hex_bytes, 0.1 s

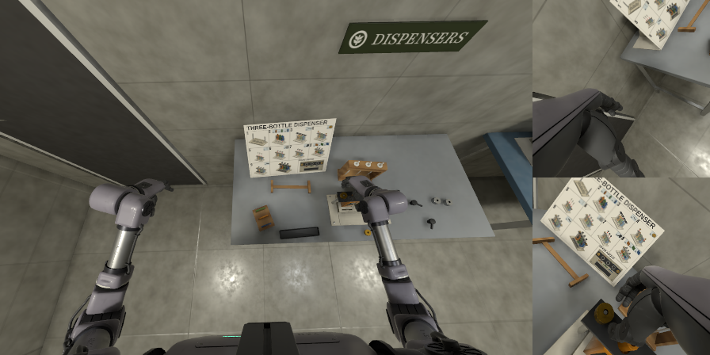R 364 764 232, -1 100 0, -23 0 97, 36, tips 15 20 124, 23 72 125, 5 71 125, -11 40 66, -27 38 60. L -411 676 167, -22 95 -23, -24 -28 -93, 96, tips 15 12 123, 26 -105 124, 5 -106 125, -16 -106 122, -40 -102 103. Base. Camera 917, 0 93 36, 100 0 0

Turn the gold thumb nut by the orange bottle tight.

8A18047FE8008008009C580080080080080080080080D8068008008008008008008008008008008008000008008008008008008008008008008008008008008008007FF7FD7FD
